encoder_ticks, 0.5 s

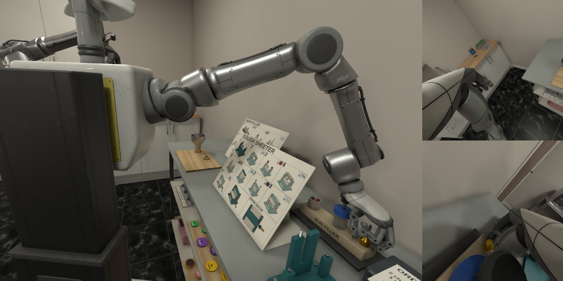R joints 14 117 -105 87 -84 27 -55, -7 -813 69, 0 0 -100, -76 -64 0, 29, tips 15 28 134, 25 73 135, 7 74 135, -11 44 71. L joints 89 74 -46 120 84 -97 65, 592 247 522, 0 0 -100, -100 0 0, 104, tips 9 10 133, 25 -112 135, 7 -113 135, -11 -113 131. Torso joints 768. Base. Camera -494 -376 491, 96 6 -29, 7 -100 4
2208,3376,858,3035,1088,2351,1419,29,15,28,134,25,73,135,7,74,135,-11,44,71,3057,2889,1523,3410,3008,948,2787,104,9,10,133,25,-112,135,7,-113,135,-11,-113,131,768,0,0,2048

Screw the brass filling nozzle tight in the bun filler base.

2209,3375,859,3030,1111,2368,1423,6,16,36,135,25,68,135,7,67,135,-11,44,72,3057,2890,1524,3410,3008,948,2787,104,9,10,133,25,-112,135,7,-113,135,-11,-113,131,768,0,0,2048
